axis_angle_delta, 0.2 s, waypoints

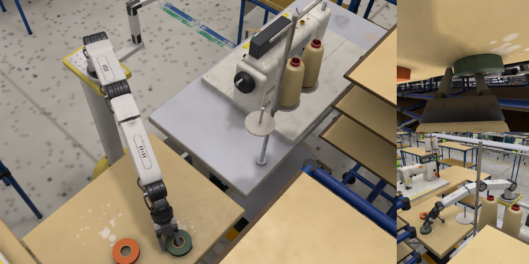R 808 -310 18, 57 -29 -77, 46 89 0, 40. Camera 1189 -581 1294, -39 41 -82, 72 69 0

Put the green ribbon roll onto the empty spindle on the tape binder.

gripper: 0.0
